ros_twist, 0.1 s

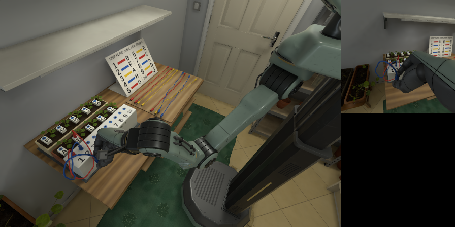R 512 535 1115, 25 42 -87, 86 -52 0, 1, tips 20 42 148, 22 71 150, 8 54 76, -14 52 68. Base. Camera 228 675 1613, 27 -64 -72, -88 -47 9

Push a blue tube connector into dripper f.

twist: {linear: {x: 0.042, y: 0.022, z: 0.105}, angular: {x: -0.04, y: -0.06, z: 0.05}}
gripper: {position: 0.000}
thumb: {thumb_x: 0.000, thumb_y: 0.000, thumb_z: 0.000}
index: {index_x: 0.000, index_y: 0.000, index_z: 0.000}
middle: {middle_x: 0.000, middle_y: 0.000, middle_z: 0.000}
ring: {ring_x: 0.000, ring_y: 0.000, ring_z: 0.000}
cmd_vel: {linear: {x: 0.000, y: 0.000}, angular: {z: 0.00}}
